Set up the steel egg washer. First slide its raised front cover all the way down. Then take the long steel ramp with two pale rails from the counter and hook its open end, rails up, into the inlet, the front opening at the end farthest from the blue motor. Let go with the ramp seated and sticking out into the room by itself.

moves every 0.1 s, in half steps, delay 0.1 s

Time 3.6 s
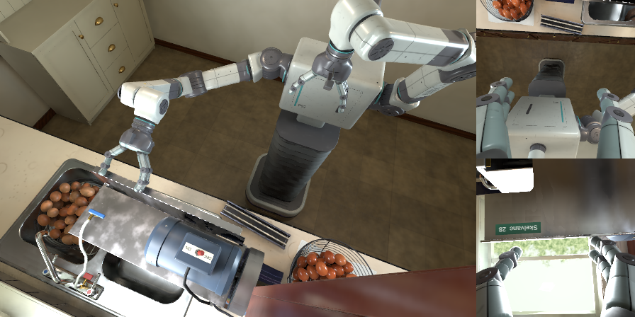C562 R424668319465541416592499462105t500438645i512560647m488560647e461697444 L562633371500600500406500535126t500575645i512426647m488426647e651605383

R502578499i500501500
R502584499
R503582500
R504578499i500501500
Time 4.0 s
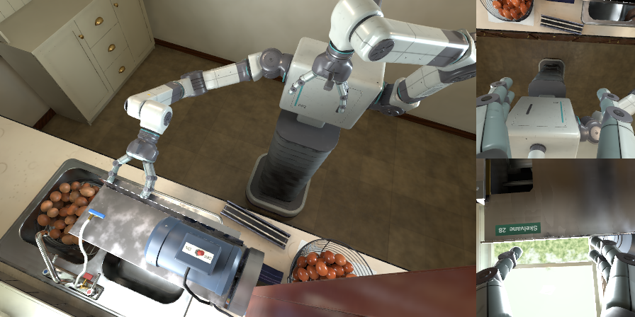C562 R423684319466541416592498462105t500438645i512560647m488560647e461702451 L562633371500600500406500535126t500575645i512426647m488426647e651605383

R504566499
R504554499
R504540499
R503530500
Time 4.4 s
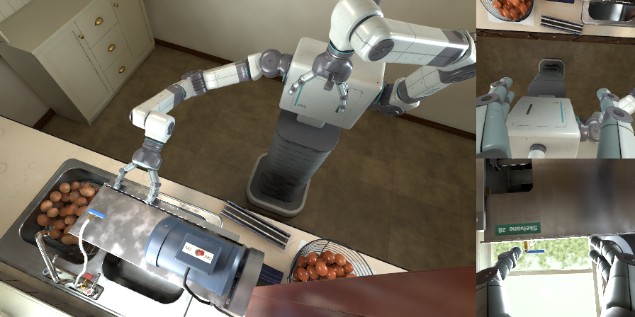C562 R423694319466541415592499462105t500438645i512560647m488560647e462705454 L562633370500600500406500535126t500575645i512426647m488426647e651605383

R503528500
R503530500
R503528500
R503520500i500502500
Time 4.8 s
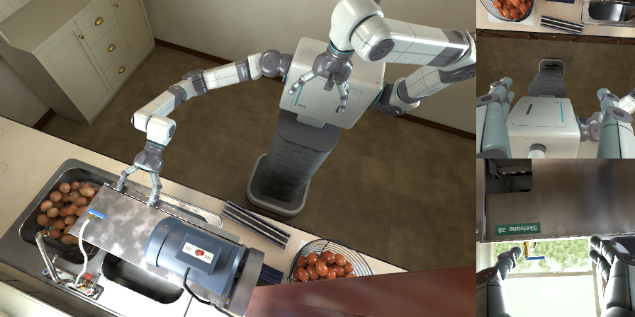C562 R423697319466541415593499462105t500438645i512560646m488560647e462706455 L562633370500600500406500535126t500575645i512426647m488426647e651605383

hold
hold
R509498511508496504500
R516482523512490506500
R534472534513484507500
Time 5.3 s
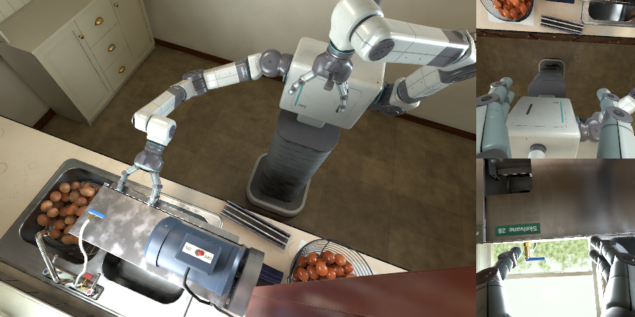C562 R424697321467543416593499463106t500438645i512561647m488560647e461705457 L562633370500600500406500535126t500575645i512426647m488426647e651605383

R555470541515478509500
R575494538517474509500i500499500
R591518533521470507500
R597536524521468507500
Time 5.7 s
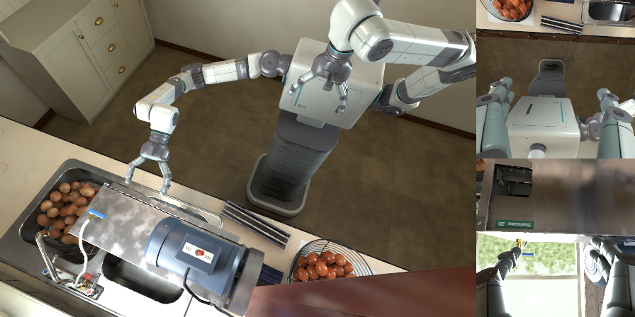C562 R434694327477550416597507477106t500438645i512562647m488560647e460701462 L561633370500600500406500535126t500575645i512426647m488426647e651605383

R593544516521468507500
R589550507521468507500
R590556501521468507500
R586562494521470507500
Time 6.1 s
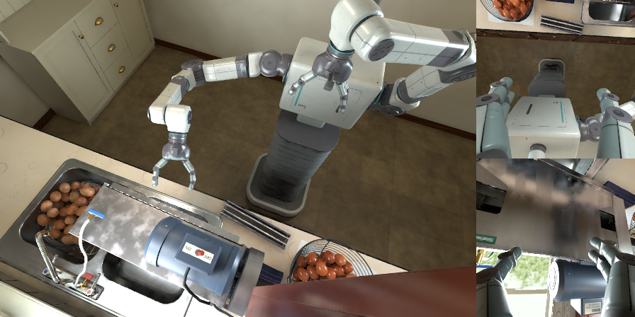C562 R454704331493561421599514502106t500438645i512561647m488560647e460701465 L562633370500600500406500535126t500575645i512426647m488426647e651605383

R581564490521472507500
R581568487519472505500
R583572486519470505500
R580568486519470508500
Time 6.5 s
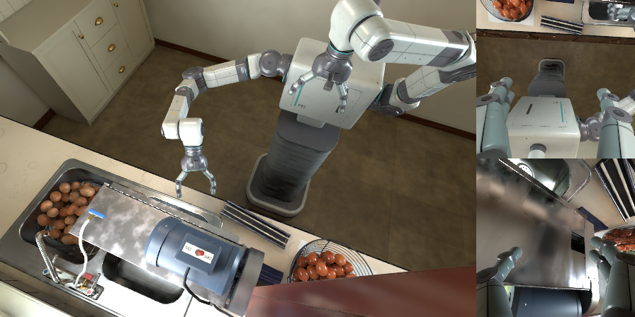C562 R472720329506572431595517526106t500438645i512561647m488560647e462707458 L562633370500600500406500535126t500575645i512426647m488426647e651605383

R582568485519472508500
R580568486519472505500
R580570486519472505500
R582570485519472508500
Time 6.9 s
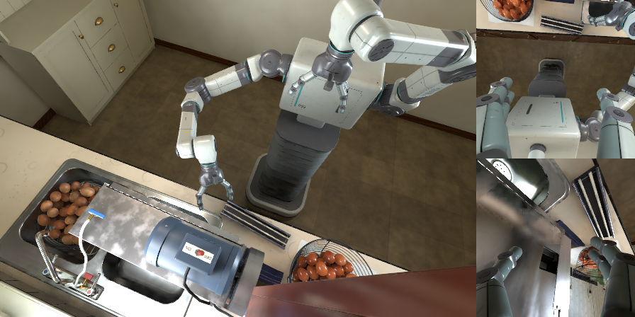C562 R492738326517583447585515551106t500438645i512561647m488560647e467715444 L562633370500600500406500535126t500575645i512426647m488426647e651605383

R582568485519472508500
R580568486518472507500
R583570486518470507500
R582570485519470508500
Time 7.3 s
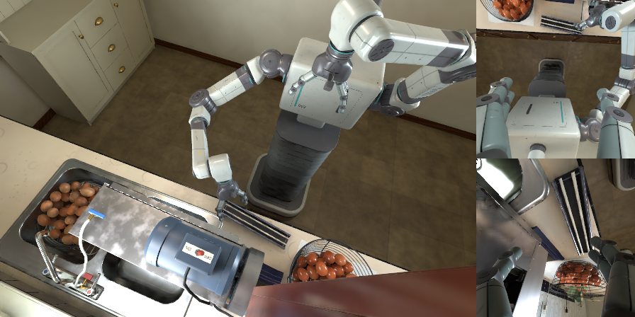C562 R507752323522589461573512567106t500438645i512561647m488560647e471719435 L562633370500600500406500535126t500575645i512426647m488426647e651605383

R582568485521472507500
R576562487518474507500
R567556489515478506500
R552542492511482504500
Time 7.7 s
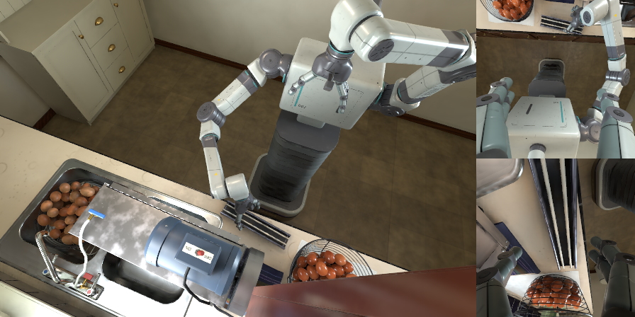C562 R525769319523595481554503584106t500438645i512561647m488560647e483723418 L562633370500600500406500535126t500575645i512426647m488426647e651605383

R536530495508488504500
R519514498
R508500501500498500500
hold
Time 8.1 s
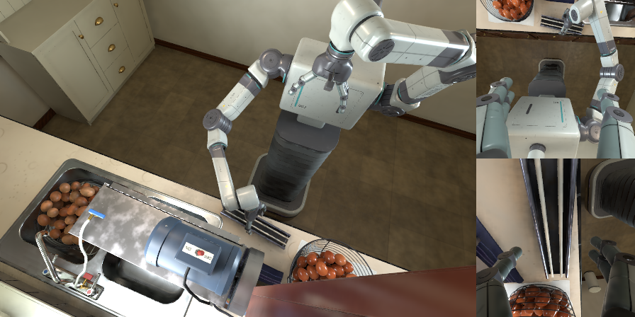C562 R532775318523597488548500588106t500438645i512561647m488560647e487724414 L562633370500600500406500535126t500575645i512426647m488426647e651605383

hold
R501498502
hold
hold
R504494502
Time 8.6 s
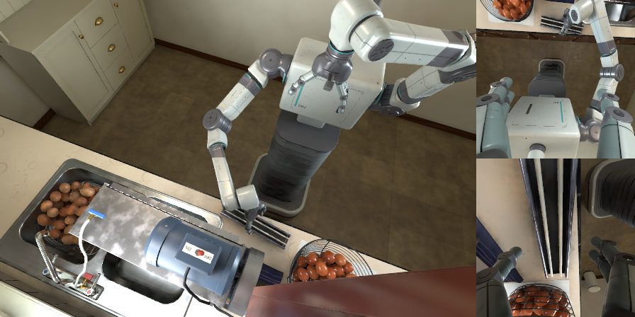C562 R532775318523596487548500588106t500438645i512561647m488560647e487724414 L562633370500600500406500535126t500575645i512426647m488426647e651605383

hold
hold
hold
R499514498t500505500i500495500m500495500
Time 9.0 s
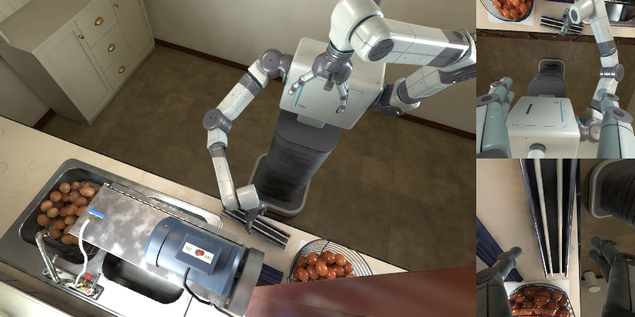C562 R532774318523596487548500588106t500438645i512561647m488560647e487724414 L562633370500600500406500535126t500575645i512426647m488426647e651605383

R497532492501502502500
R498542494i500495500m500495500
R502540496t500502500i500495500m500495500
R500536500t500502500i500495500m500495500
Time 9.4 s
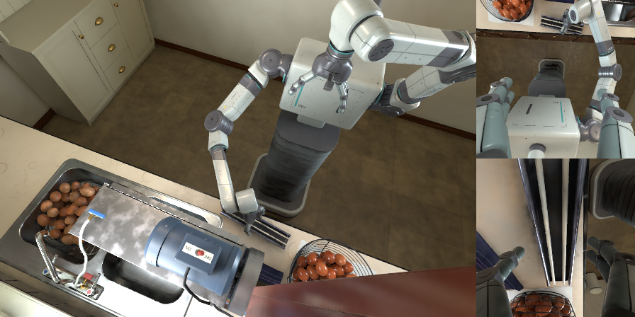C562 R531781317523597488549499587096t500443645i512556646m488555647e488725414 L562633370500600500406500535126t500575645i512426647m488426647e651605383

R501530502t500503500i500495500m500495500
R501516502t500503500i500495500m500495500
Rt500504500i500495500m500495500
Rt500504500i500495500m500495500
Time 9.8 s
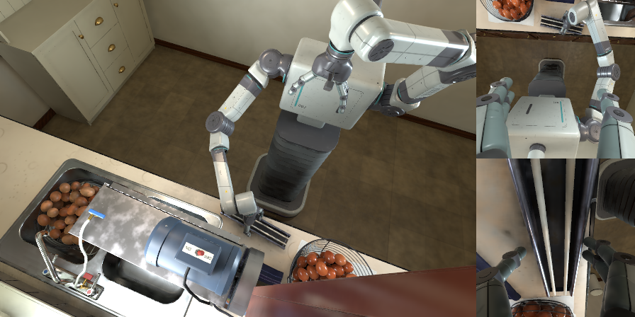C562 R531787317523597488549500587086t500446645i512549646m488549647e490727414 L562633370500600500406500535126t500575645i512426647m488426647e651605383

Rt500504500i500495500m500495500
Rt500504500i500495500m500499500
Rt500504500i500495500m500501500
Rt500504500i500500501m500501500
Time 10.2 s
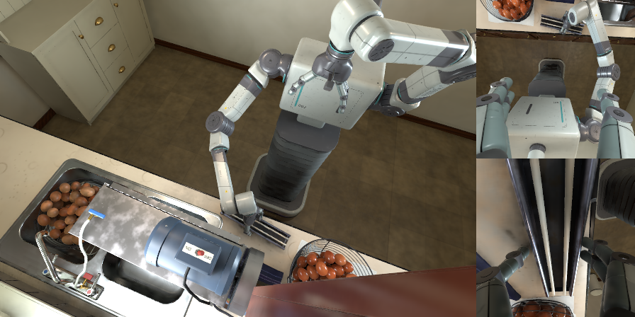C562 R531787317523597488549500587079t500450645i512546646m488546647e490727414 L562633370500600500406500535126t500575645i512426647m488426647e651605383

Rt500504500i500501500
Rt500504500
Rt500504500
Rt500505500
Rt500505500
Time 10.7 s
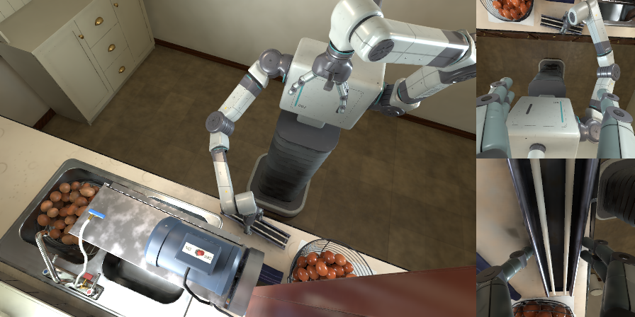C562 R531787317522597488549500587073t500457645i512547647m488547647e490727414 L562633370500600500406500535126t500575645i512426647m488426647e651605383

Rt500505500
Rt500512499i500490500m500490500
Rt500524495i500479498m500480498
Rt500534490i500471496m500471496
hold
Rt500535489i500470495m500471495
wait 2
R504496502
R504494502
hold
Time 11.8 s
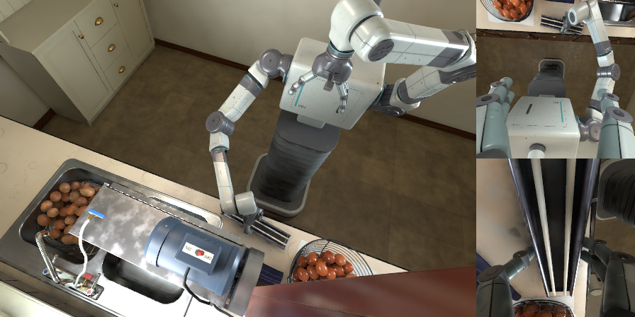C562 R531787317523597488549500587067t500461645i512545647m488545647e490727414 L562633370500600500406500535126t500575645i512426647m488426647e651605383

hold
R501474502
R500450503
R484430512500506500500
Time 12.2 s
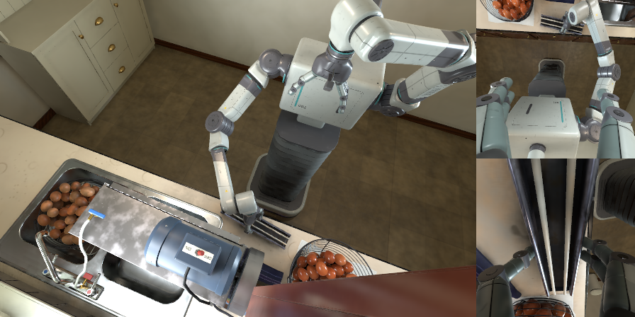C562 R531784317523597488549500587067t500461645i512545647m488545647e489727414 L562633370500600500406500535126t500575645i512426647m488426647e651605383

R464424525501512502500
R439432539501518502500
R423442547503522500500
R415448553504526499500
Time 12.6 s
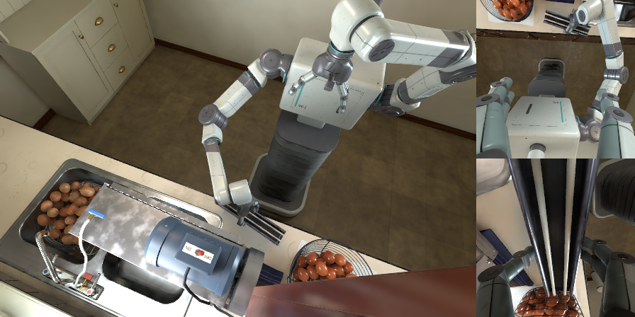C562 R521770323520597486558500582067t500461645i512545647m488545647e482722419 L562633370500600500406500535126t500575645i512426647m488426647e651605383

R418450551503526500500
R415452551504528502500
R415452551504530502500
R417452549506534501500
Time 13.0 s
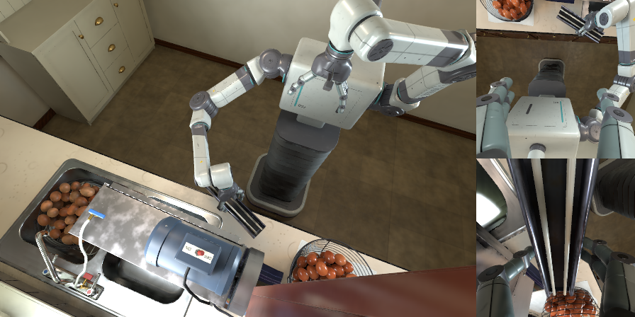C562 R501760334517597484573498568067t500461645i512545647m488545647e472717432 L561633370500600500406500535126t500575645i512426647m488426647e651605383

R418452548506536501500
R418452548504536502500
R420454547504536502500
R423458544506536501500
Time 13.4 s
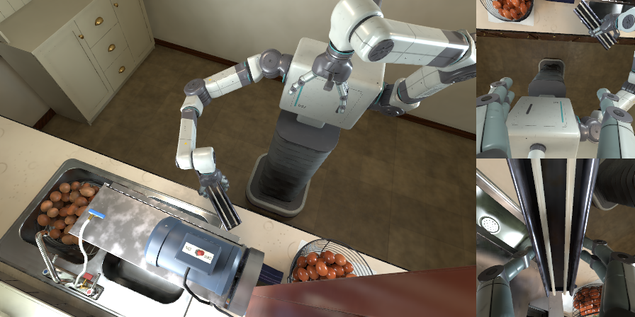C562 R483751344511598484589497546067t500461645i512545647m488545647e465710444 L562633370500600500406500535126t500575645i512426647m488426647e651605383

R425458543506536501500
R422456543504538502500
R423454544504538502500
R423454544504536502500
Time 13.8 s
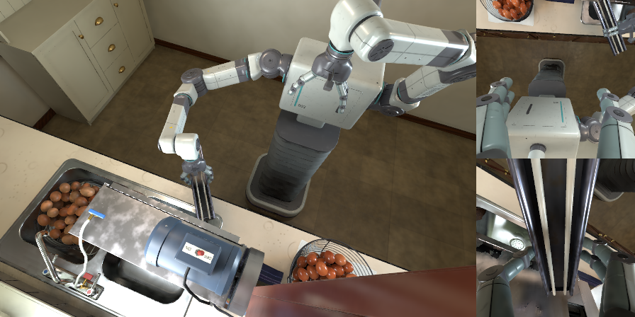C562 R466743353506599484598497520067t500461645i512545647m488545647e461704454 L561633370500600500406500535126t500575645i512426647m488426647e651605383

R423456544504536502500
R425456543504536502500
R425456543504536502500
R419454540504536502500
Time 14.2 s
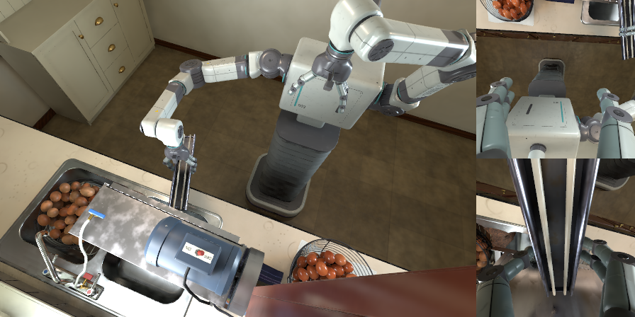C562 R446733364501599486599498489067t500461645i512545647m488545647e459697462 L561633370500600500406500535126t500575645i512426647m488426647e651605383

R419456535504536502500
R423460519504530502500
R428464502503524500500
R445472492503516500500
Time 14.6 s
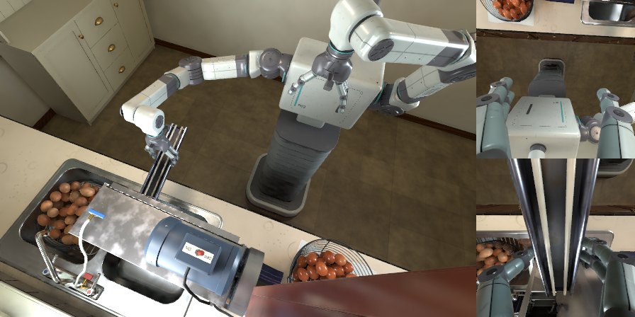C562 R428726368498599489594498466067t500461645i512545647m488545647e459694460 L562633370500600500406500535126t500575645i512426647m488426647e651605383

R463480491501510502500
R482488493
R498492501500502503500
hold
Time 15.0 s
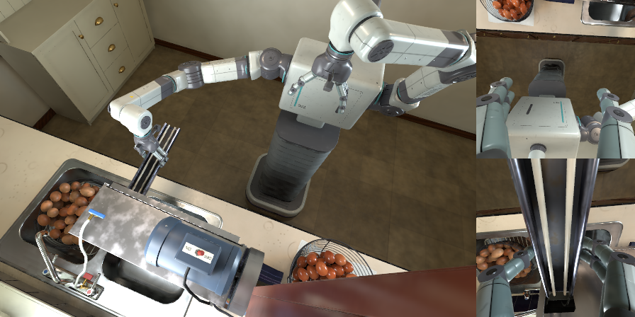C562 R423724367497599490593499462067t500461645i512545647m488545647e459694455 L561633370500600500406500535126t500575645i512426647m488426647e651605383

hold
R503496500
R502498496
R501500494
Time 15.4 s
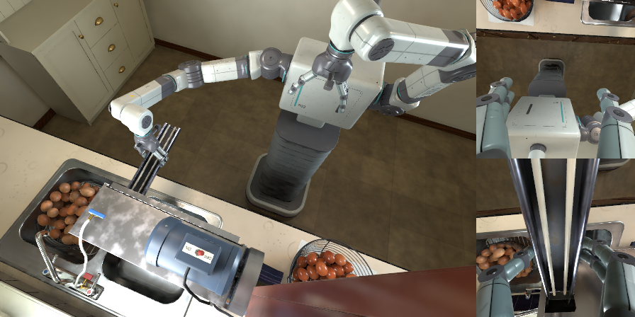C562 R423724367497599490592499462067t500461645i512545647m488545647e459694455 L562633370500600500406500535126t500575645i512426647m488426647e651605383

R499502493
R499502493500498500500
R501502494
R500500497
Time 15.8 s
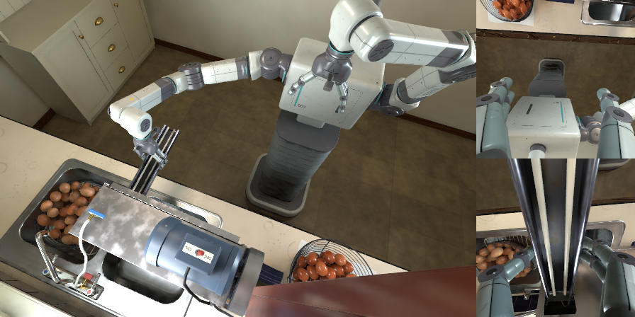C562 R422726365497599490593499463067t500461645i512545647m488545647e459694453 L561633370500600500406500535126t500575645i512426647m488426647e651605383

R499502496
R501502494
R501502494
R501502494
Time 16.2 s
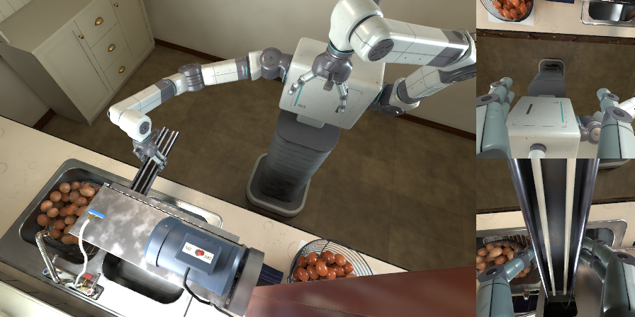C562 R421727363497599490593499462067t500461645i512545647m488545647e460695452 L562633370500600500406500535126t500575645i512426647m488426647e651605383

R501502494
R501502494
R502500496
R502500496
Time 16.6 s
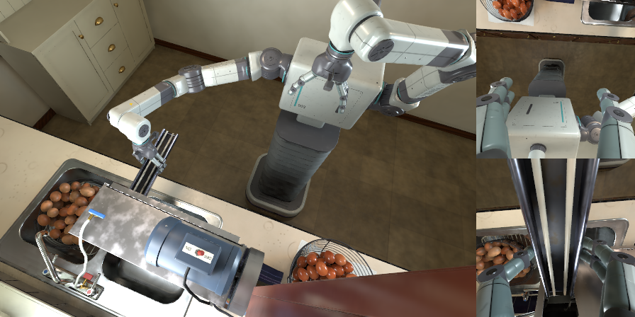C562 R420729362497599490593499463067t500461645i512545647m488545647e460695451 L562633370500600500406500535126t500575645i512426647m488426647e651605383

R502502496
R502502496
R502500496
R501498494
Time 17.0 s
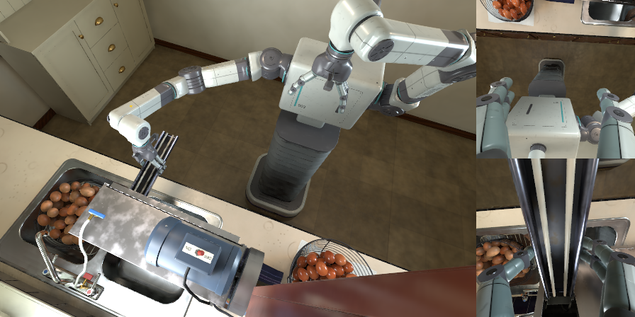C562 R420730361497599490593499463067t500461645i512545647m488545647e460696450 L562633370500600500406500535126t500575645i512426647m488426647e651605383

R499496493
R498494491
R498494491
R499494493
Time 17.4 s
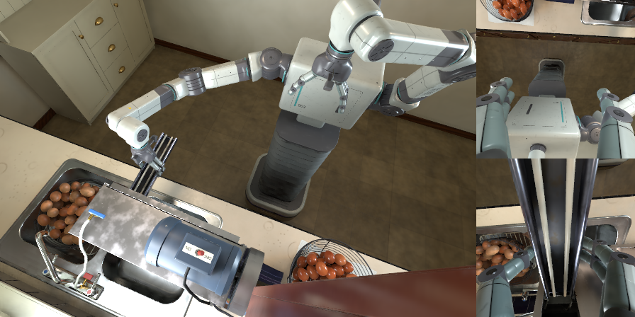C562 R419731358497599490593499462067t500461645i512545647m488545647e461695446 L562633370500600500406500535126t500575645i512426647m488426647e651605383

R501494492
R499494493
R499494493
R504494502
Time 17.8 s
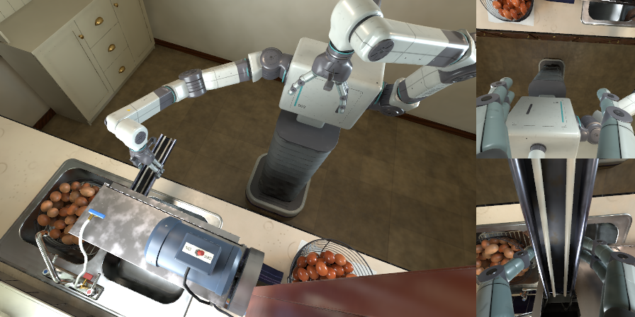C562 R418730357497600491593499463067t500461645i512545647m488545646e461695444 L562633370500600500406500535126t500575645i512426647m488426647e651605383

hold
hold
hold
hold
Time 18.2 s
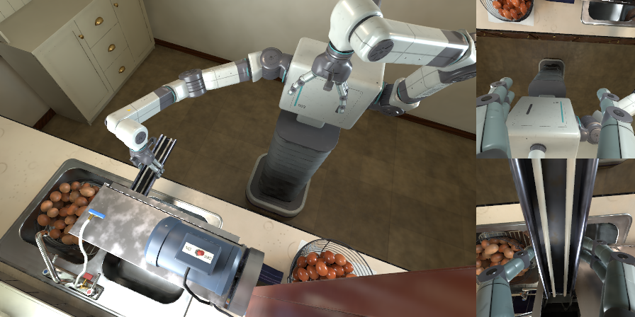C562 R418731357497599490593499463067t500461645i512545647m488545646e461695445 L561633370500600500406500535126t500575645i512426647m488426647e651605383

hold
R504500502498500501500
R504504505494500502500
R504508505492500503500
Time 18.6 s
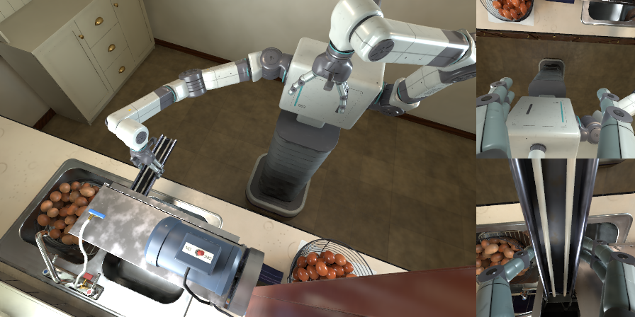C562 R419732357496599488593499462067t500461645i512545647m488545647e461696447 L562633370500600500406500535126t500575645i512426647m488426647e651605383

R504508505491500505500
R505506504492500503500
R504502502494500502500
hold
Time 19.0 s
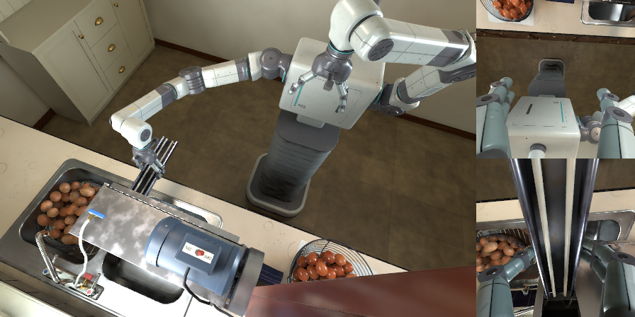C562 R419733358494598483593499462067t500461645i512545646m488545646e460697451 L562633371500600500406500535126t500575645i512426647m488426647e651605383

hold
hold
R503496500
hold
hold
